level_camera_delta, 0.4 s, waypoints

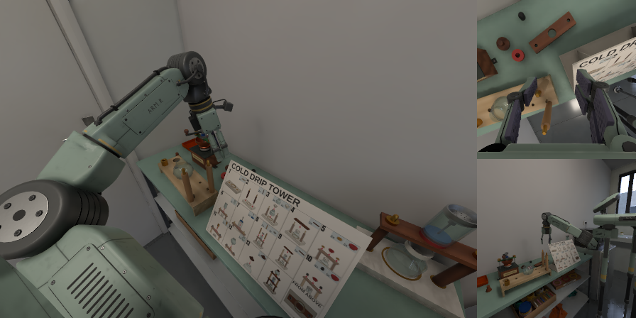R -65 281 456, 23 97 10, 40 0 -92, 60. Base. Camera 1347, 0 57 82, 100 0 0

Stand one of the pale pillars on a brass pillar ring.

R453517523500488499500
